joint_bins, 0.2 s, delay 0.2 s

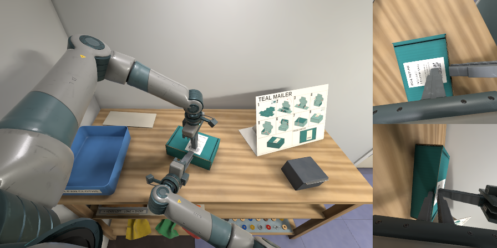R joints 28 -9 -84 89 -45 -92 171, 542 205 80, 95 -1 -31, 31 -1 95, 14. L joints 96 35 -123 102 87 -57 156, 596 205 88, 4 -5 -100, -100 2 -4, 0. Torso joints 763. Base. Head 24 44. Camera 130 49 713, 66 28 -70, 40 -92 1

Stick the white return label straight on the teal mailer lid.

127 128 125 133 126 123 127 28 133 130 130 131 132 124 127 0 127 128 128 128 128 128
